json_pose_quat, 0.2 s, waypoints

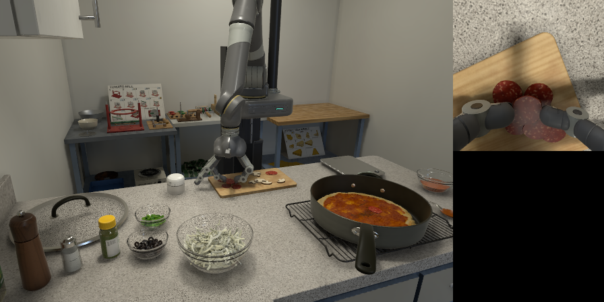R 444 -233 939, 0 0 -100, -44 -90 0, 26, tips 0 -27 158, 30 114 166, 0 22 159, -30 115 165. Base. Camera 1430 -557 1415, -90 28 -33, 30 95 0
{"arm": {"position": [0.444, -0.233, 0.939], "rotation": [0.001, 0.975, -0.224, 0.001], "gripper": 0.026, "thumb": [0.000, -0.027, 0.158], "index": [0.030, 0.114, 0.166], "middle": [0.000, 0.022, 0.159], "ring": [-0.030, 0.115, 0.165]}, "base": [0.000, 0.000, 0.000]}

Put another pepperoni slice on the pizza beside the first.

{"arm": {"position": [0.444, -0.233, 0.955], "rotation": [0.001, 0.975, -0.224, 0.000], "gripper": 0.011, "thumb": [0.000, -0.025, 0.157], "index": [0.030, 0.112, 0.168], "middle": [0.000, 0.019, 0.158], "ring": [-0.030, 0.113, 0.166]}}
